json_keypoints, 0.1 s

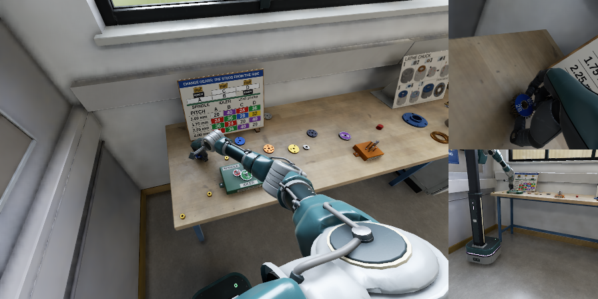R 667 -148 868, 0 0 -100, 95 32 0, 21, tips 16 22 106, 17 72 107, 6 44 67, -10 40 60, -21 40 54. Base. Head -25 51. Camera 125 -35 1601, 57 -26 -78, -42 -91 0
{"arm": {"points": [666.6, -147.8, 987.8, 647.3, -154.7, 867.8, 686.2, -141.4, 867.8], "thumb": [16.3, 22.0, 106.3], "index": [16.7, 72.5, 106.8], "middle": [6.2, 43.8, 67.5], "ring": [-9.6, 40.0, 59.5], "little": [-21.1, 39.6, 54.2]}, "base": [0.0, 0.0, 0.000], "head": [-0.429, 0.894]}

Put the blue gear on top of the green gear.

{"arm": {"points": [639.5, -167.9, 1010.9, 627.0, -172.2, 890.9, 652.1, -163.7, 890.9], "thumb": [17.3, 28.0, 104.3], "index": [17.7, 65.5, 104.8], "middle": [6.2, 43.9, 64.5], "ring": [-9.6, 41.0, 57.4], "little": [-21.1, 40.6, 52.2]}}
